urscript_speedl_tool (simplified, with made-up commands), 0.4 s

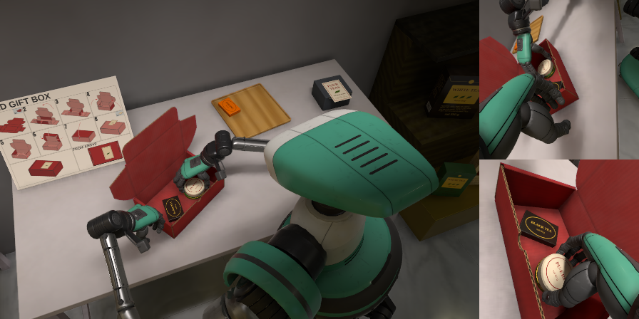R -139 1139 780, 0 100 0, -99 0 -13, 65, tips 16 6 125, 21 86 125, 4 86 125, -12 80 122, -27 82 109. L -237 1051 556, 0 100 1, -57 0 -82, 28, tips 15 -25 124, 21 -68 125, 4 -69 126, -13 -69 122, -27 -70 109. Base. Camera 1174, 1 78 62, 100 -1 0

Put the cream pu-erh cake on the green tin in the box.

right: speedl(in_tool([0.000, 0.000, 0.000, 0.00, 0.00, 0.00]), a=5)
right: rq_move(47)
right: set_thumb([-0.001, -0.019, 0.000])
right: set_index([0.000, 0.018, 0.000])
right: set_middle([0.000, 0.019, 0.000])
right: set_ring([0.000, 0.027, 0.000])
right: set_little([0.000, 0.022, -0.001])
left: speedl(in_tool([0.000, 0.000, 0.000, 0.00, 0.00, 0.00]), a=5)
left: rq_move(181)
left: set_thumb([0.000, 0.000, 0.000])
left: set_index([0.000, 0.000, 0.000])
left: set_middle([0.000, 0.000, 0.000])
left: set_ring([0.000, 0.000, 0.000])
left: set_little([0.000, 0.000, 0.000])
set_base([0.000, 0.000, 0.000])
